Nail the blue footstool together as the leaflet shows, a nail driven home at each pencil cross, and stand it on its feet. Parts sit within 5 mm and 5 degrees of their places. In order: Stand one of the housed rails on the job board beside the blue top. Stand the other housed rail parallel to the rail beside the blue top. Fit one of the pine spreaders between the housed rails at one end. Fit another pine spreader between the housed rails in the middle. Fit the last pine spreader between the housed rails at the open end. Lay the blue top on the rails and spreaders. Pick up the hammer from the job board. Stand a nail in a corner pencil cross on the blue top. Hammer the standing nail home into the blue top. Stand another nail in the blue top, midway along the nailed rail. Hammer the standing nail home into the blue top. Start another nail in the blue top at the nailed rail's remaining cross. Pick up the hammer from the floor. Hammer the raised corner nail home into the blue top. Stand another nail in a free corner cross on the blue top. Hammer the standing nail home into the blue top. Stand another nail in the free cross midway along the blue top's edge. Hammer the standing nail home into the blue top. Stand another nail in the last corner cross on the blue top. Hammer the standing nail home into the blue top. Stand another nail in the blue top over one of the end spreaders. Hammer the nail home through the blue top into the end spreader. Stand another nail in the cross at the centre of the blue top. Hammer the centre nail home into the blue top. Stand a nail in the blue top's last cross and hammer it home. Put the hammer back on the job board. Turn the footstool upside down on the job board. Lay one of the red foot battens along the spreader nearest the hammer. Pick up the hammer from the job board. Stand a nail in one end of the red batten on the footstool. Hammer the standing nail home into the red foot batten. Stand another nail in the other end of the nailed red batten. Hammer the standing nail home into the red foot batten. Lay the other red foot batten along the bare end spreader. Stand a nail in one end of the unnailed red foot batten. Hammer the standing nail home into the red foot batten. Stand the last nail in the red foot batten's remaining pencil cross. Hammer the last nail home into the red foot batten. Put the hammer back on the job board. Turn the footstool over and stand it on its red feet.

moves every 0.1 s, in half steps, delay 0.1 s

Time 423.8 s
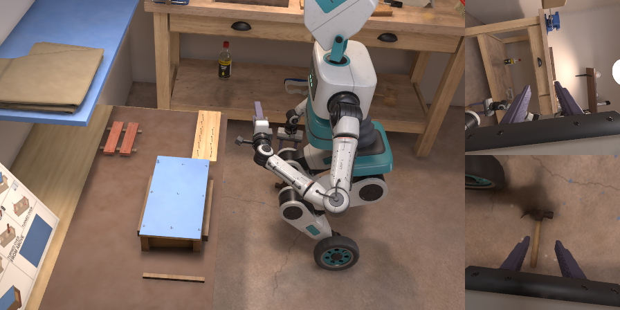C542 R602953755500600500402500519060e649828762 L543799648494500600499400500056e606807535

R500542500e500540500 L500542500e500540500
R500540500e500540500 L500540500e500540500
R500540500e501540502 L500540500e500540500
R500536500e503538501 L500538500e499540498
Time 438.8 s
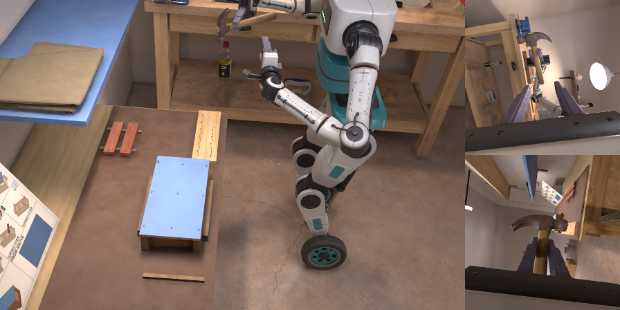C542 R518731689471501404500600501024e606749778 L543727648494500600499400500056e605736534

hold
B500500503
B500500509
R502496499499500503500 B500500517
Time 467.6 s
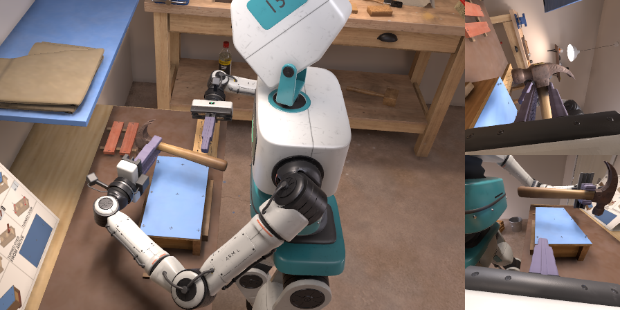C542 R494757539488531406403515517000e575750608 L462735519532490594500401490024e499749405

R477478474485510467500 L478490459512466498500
R479478473485510467500 L480492458512466498500
R478478471485510467500 L480492458510468499500
R476478472488510468500 L480492458510468499500
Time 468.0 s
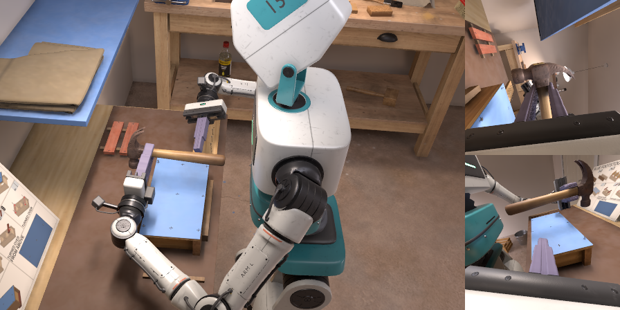C542 R489753533489523403411541520000e569750610 L457734510507483598502402483024e512753395

R475478474488510468500 L480492458512466498500
R477478474485510467510 L481492460512468498500
R477478474485510467508 L483492466508474499500
R475478474486510469529 L488492475506482500500
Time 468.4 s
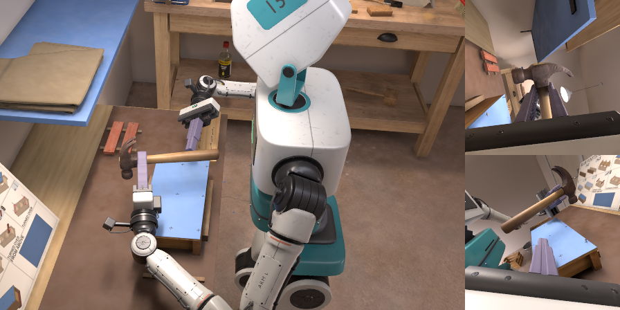C542 R484748527487516402426564521000e564751611 L453733501482476595506403477024e525757390

R475478474486508469500 L494494487504490501500
R477480474487508466540 L499496496
R475480474487510466500
R475478474486510469525
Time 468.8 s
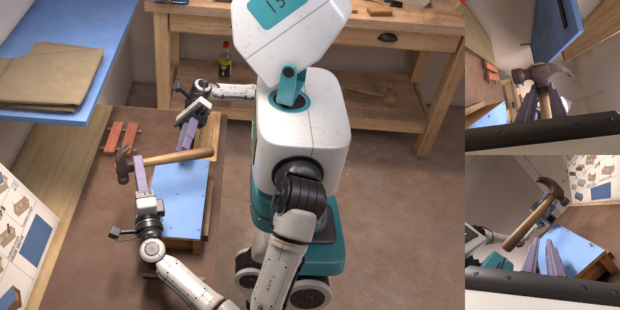C542 R478743521484510402446582517037e558751611 L451732498475474593507403475024e528758390

R475478474486510469500
R475478474487510466500
R477478474487510466500 L500498500501500502500
R477480474485510467500
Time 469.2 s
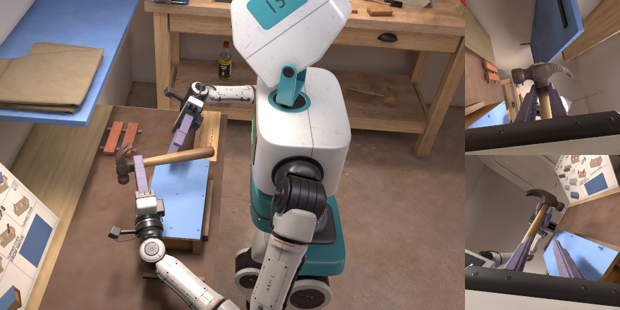C542 R472739515479505402470595511052e553751612 L452732498476474593507403475024e528758390

R475480474486510469500
R476480476487508471500e477504495
R479484479490508474500e480502496
R484488484491506480500
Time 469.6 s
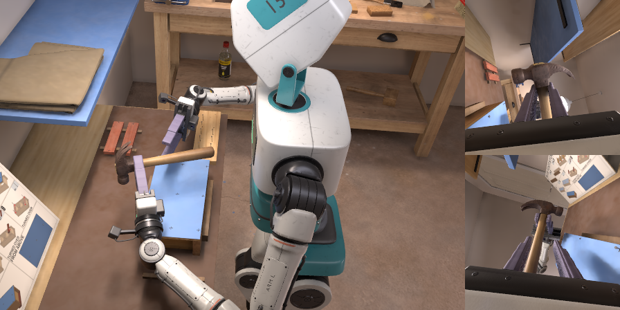C542 R467734510473500404493600502052e548752611 L452732498476474593507403475024e528758390

R493494492496504489500
hold
hold
hold
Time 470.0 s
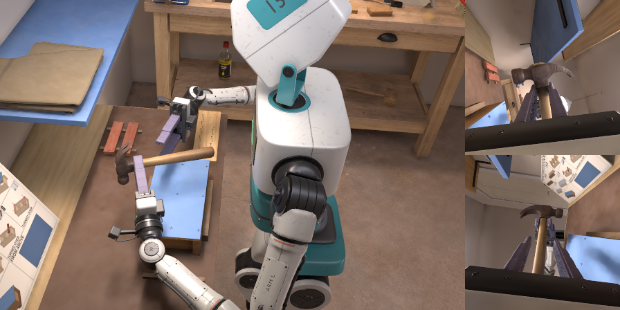C542 R466733508471500404501600500052e547751611 L452732498476474593507403475024e528758390

hold
R495500478499502503497
R489500457499504504494
R486498448
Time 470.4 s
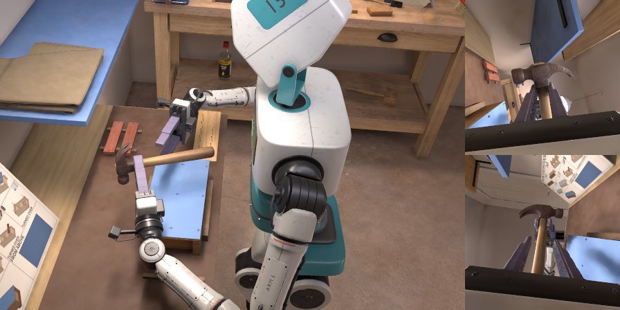C542 R464733504470499405499600500052e545753609 L452732498476474593507403475024e528758390

R486498450501504502500
R486500456
R488500462
R493500477
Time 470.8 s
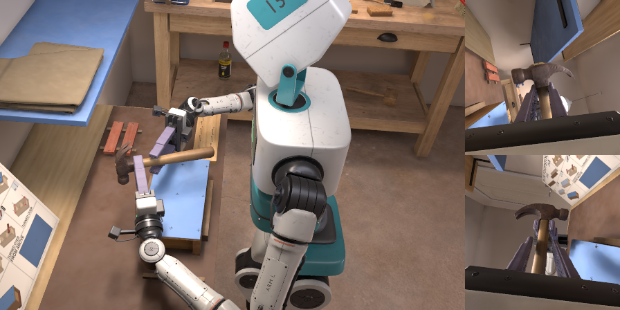C542 R461733494468499405498600500046e537755606 L452732498476474593507403475024e528758390

hold
hold
R501500502500500500460
R500500500500500500460
R500500500500500500460
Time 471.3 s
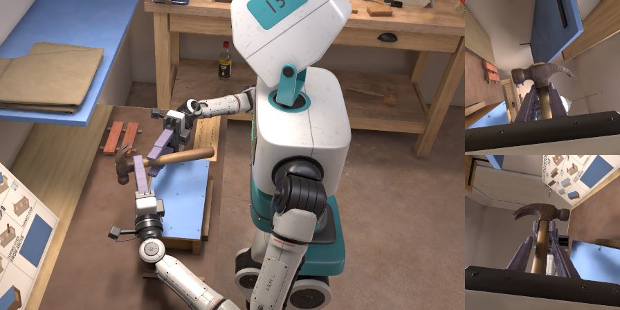C542 R461733493468499405498600500046e536755605 L452732498476474593507403475024e528758390

hold
R501498502500500500464
hold
hold
hold
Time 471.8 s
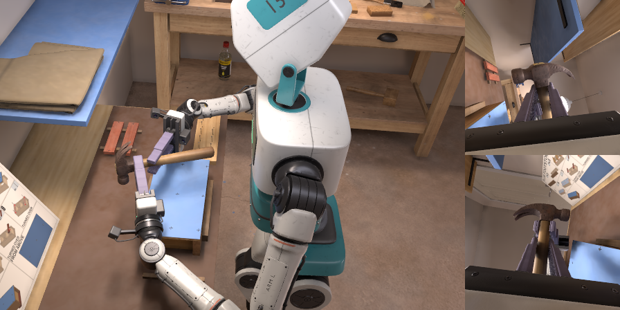C542 R461733493468499405498600500025e536755605 L452732498476474593508403475024e528758390

L502498499500500500526
hold
hold
R500496500499500503500
hold
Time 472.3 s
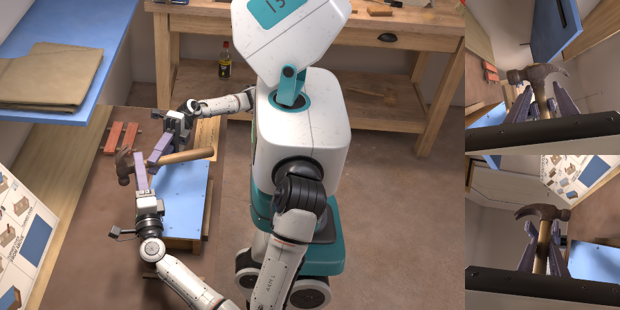C542 R461734493468500405499600500025e536755606 L452732498475474593508403475050e528758390

hold
hold
hold
L497502503493500498500
L491506505486498494497
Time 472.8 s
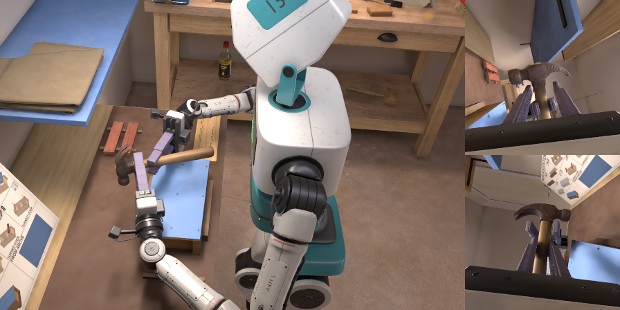C542 R461734493468500405499600500025e536755605 L452732498475475594507403476050e527757389

L489508506481496491500
L487508506476494491500
L487506504476496491500
L488506502481496493500
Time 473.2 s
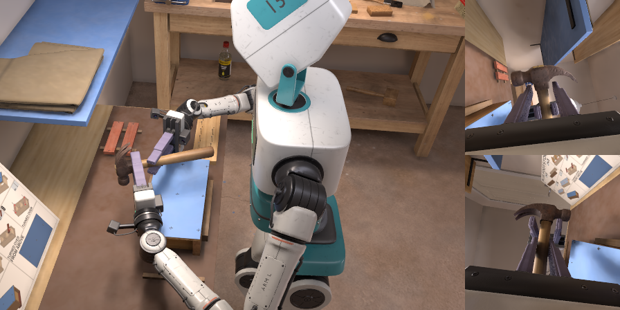C542 R461734493468499405499600500025e536755605 L449734500472491595502400491047e520746381

L489506499488498495500
R502496499 L492502501
L494500500497498499500
hold
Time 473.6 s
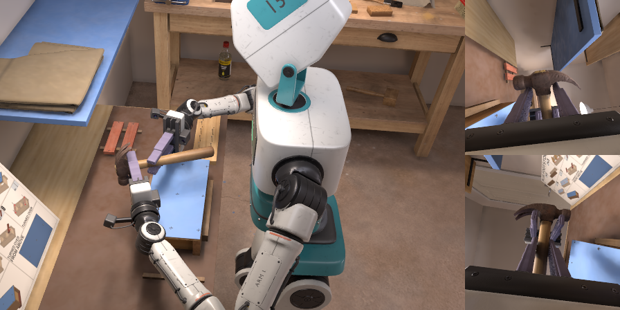C542 R461733493468500405499600500025e536755605 L447735500470499595499400498047e516741379

hold
L502500499501502502460
L500500500501502502460
L500500500500500500460
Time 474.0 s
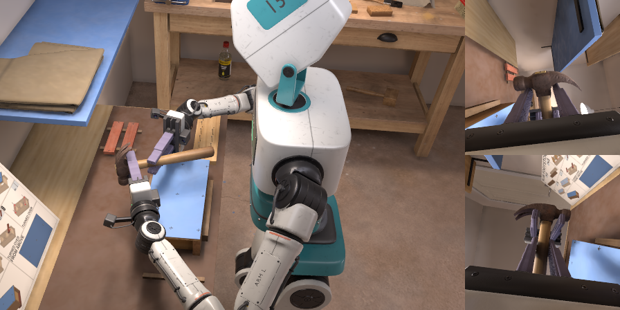C542 R461733493468499405499600500025e536755605 L447735500470499595499400498047e516741379

hold
L499502498500498500469
hold
hold
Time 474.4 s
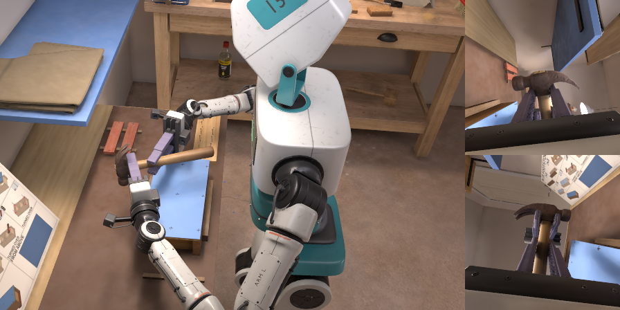C542 R461734493468500405499600500025e536755605 L447734500470499595498400498031e516741379

hold
R502494499499500503521
hold
L499502498498500501500
hold
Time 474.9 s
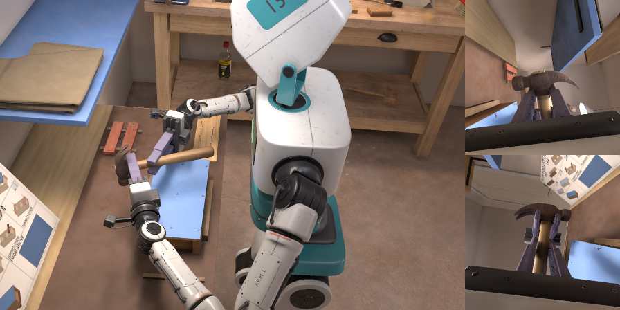C542 R461733493468499405498600500045e536755606 L446735500469499595498400499031e517741379

hold
L501494502
R500502500 L501494502
hold
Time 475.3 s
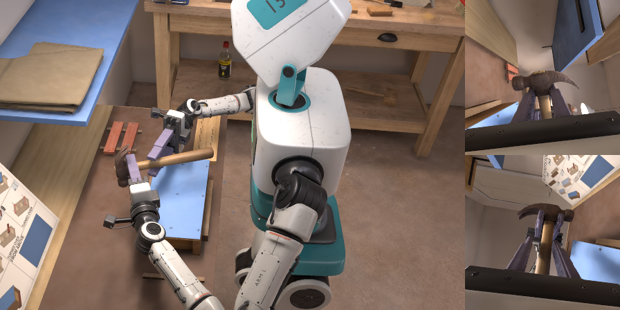C542 R461733493468499405498600500046e536755605 L446735500470500595499400499031e516740379

R504502513
R511500536
R520500557
R523500566
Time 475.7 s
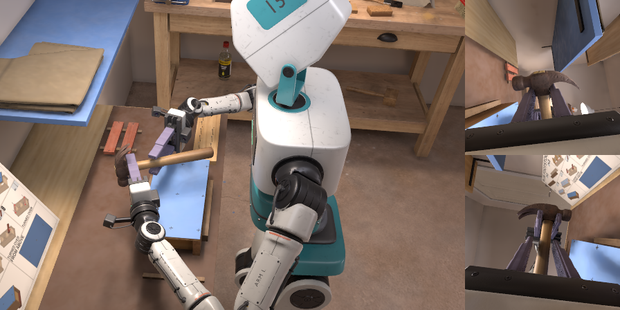C542 R463733498468499405498600500046e542753609 L446735500470499595499400499031e516740379

R522500577
R522500588e569484518
R521502594501500504500 L504498505500504500500
R523508591504500507500 L511496513501512502500
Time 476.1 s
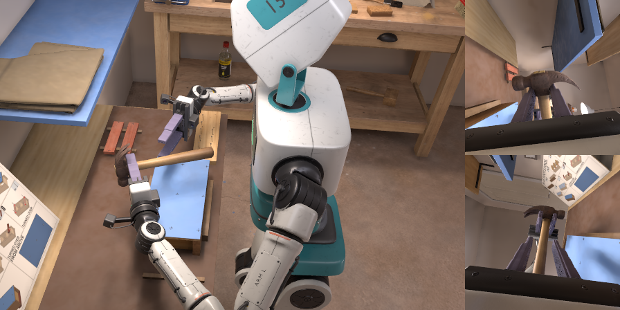C542 R467733516468499405498600500046e557749614 L447735500470500595499400499031e516741379

R525516580509498516500 L514496525501520502500
R528524567516498524500 L519496534500528500500
R530530555520498529500 L525496538500532500500
R531532553522498531500 L527494538500532500500
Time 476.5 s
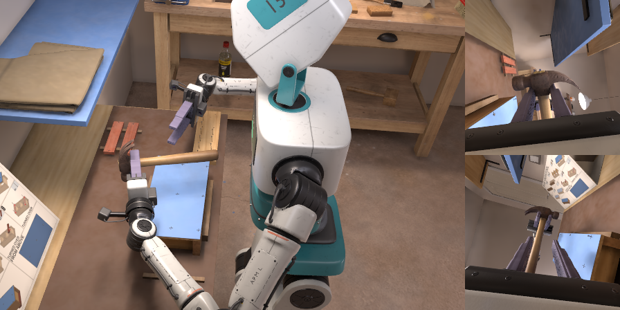C542 R473737532468504405484598509046e568746614 L450734506487499599499400499031e509743386

R530530554522498531500 L527494538500532500500
R530530554522496531500 L525494538501534502500
R530528554522496531500 L525496538501534502500
R530524554522498531500 L527494538500532500500
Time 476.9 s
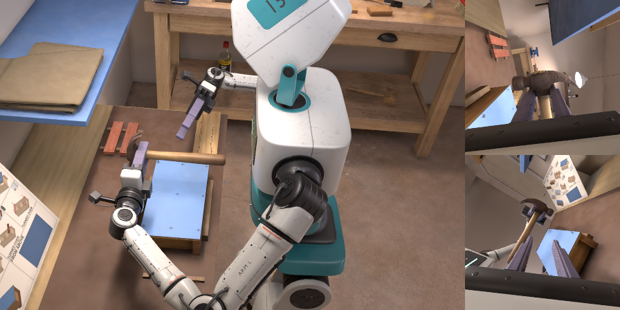C542 R480743544468512406462589525046e577746611 L456734514514499599500400499031e499744397

R531520553522498531500 L528492535500532500500
R531520553522498531500 L525494534501532502500e452482559
R530520554522498531490 L524496534499534503500e453480563
R530518554522498531500 L524494534498534501500e455480571
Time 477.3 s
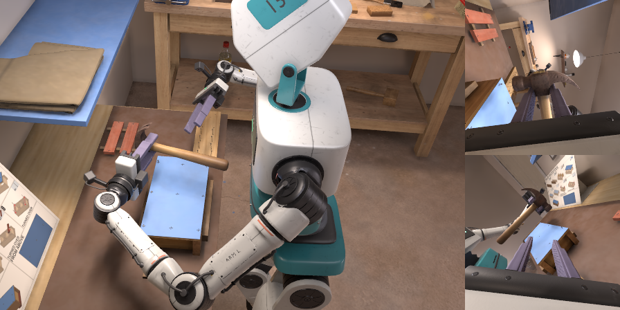C542 R486748556465520409443573538046e585746607 L462733522538499592500400499031e489741411

R530518554522496531480 L525496534500532500500e462480573
R528518554522496531500 L525500532500530500500
R528524554522498529481 L518510524500524500500
R530532554522498529500 L511522513500514500500
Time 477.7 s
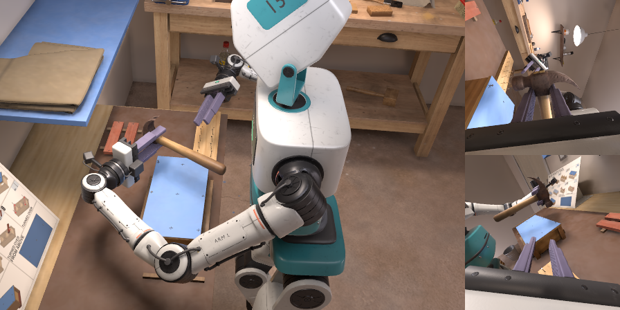C542 R493751567461526412427550547024e590748602 L467733529560500580500400500031e482737426

R530540554522498531500 L504524505
R527544552522498531500
R527546552524498528500
R526544550524498528500 L500498500
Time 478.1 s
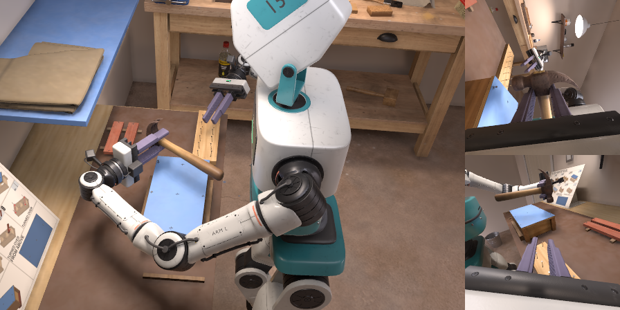C542 R499760579455531416418524553024e593750596 L468737530563500578500400500031e482738428

R525540545521498527500
R520532538515498522500
R512522524511498513500
R506510511
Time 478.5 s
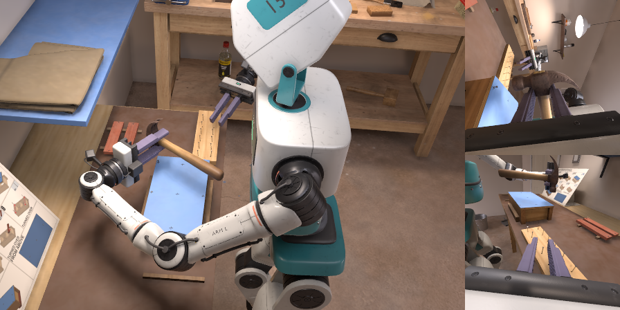C542 R504768588450533420416501554024e594752593 L468737530563500578500400500031e482738428

hold
hold
hold
L499454498527502493500
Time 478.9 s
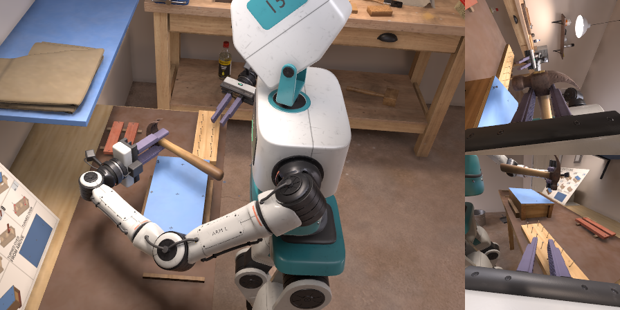C542 R504769589450534420415500553024e594752593 L468737530563500578500400500031e482738428

L496418495551504488500e518530545
L495438497539502492500
L499502503507500496500
L506642519453500492500
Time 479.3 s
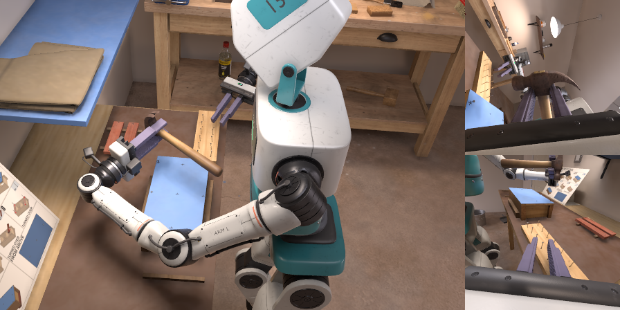C542 R504769589450534420415500553024e594752593 L467726529563478574495403475031e485742435

L510732526423500489500e504506511
L503548503484500497500e501502497
L493360479545498511500e497498484
L489334478555500508500
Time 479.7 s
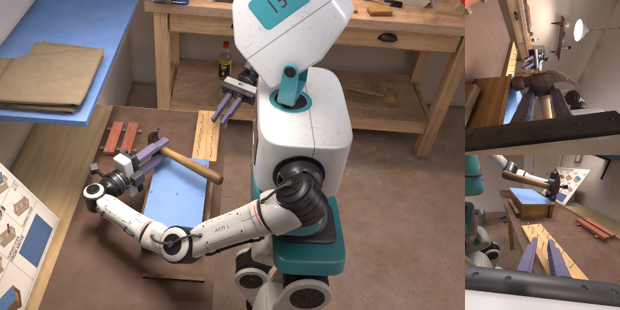C542 R504769589450534421415500553024e594752593 L468743531563490577491401494030e486743435

L501440491514500504500
L507632517454500494500
L508730527425500488500e504502513
L501546504486500496500
